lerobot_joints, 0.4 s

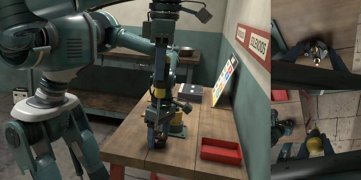R joints 111 39 -89 83 -75 105 -154, 501 -215 292, 0 1 -100, 33 -94 -1, 29. L joints 79 8 -93 83 -100 85 -117, 446 -29 18, -1 0 -100, -22 -98 0, 72. Torso joints 408. Base. Camera 705 -766 428, -41 86 -30, 89 45 6
{"right_j1.pos": 111.2, "right_j2.pos": 39.1, "right_j3.pos": -89.5, "right_j4.pos": 82.5, "right_j5.pos": -74.5, "right_j6.pos": 105.4, "right_j7.pos": -153.7, "right_grip.pos": 26, "left_j1.pos": 78.6, "left_j2.pos": 8.2, "left_j3.pos": -92.8, "left_j4.pos": 82.7, "left_j5.pos": -100.4, "left_j6.pos": 84.6, "left_j7.pos": -117.3, "left_grip.pos": 65, "t1.pos": 407.6, "forward.pos": 0.0, "left.pos": 0.0, "turn_left.pos": 0.0}

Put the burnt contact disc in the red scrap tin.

{"right_j1.pos": 111.2, "right_j2.pos": 39.1, "right_j3.pos": -89.5, "right_j4.pos": 82.5, "right_j5.pos": -74.5, "right_j6.pos": 105.4, "right_j7.pos": -153.7, "right_grip.pos": 0, "left_j1.pos": 84.5, "left_j2.pos": 8.8, "left_j3.pos": -88.6, "left_j4.pos": 85.0, "left_j5.pos": -95.2, "left_j6.pos": 90.4, "left_j7.pos": -116.4, "left_grip.pos": 65, "t1.pos": 407.7, "forward.pos": -0.3, "left.pos": 0.1, "turn_left.pos": 0.0}
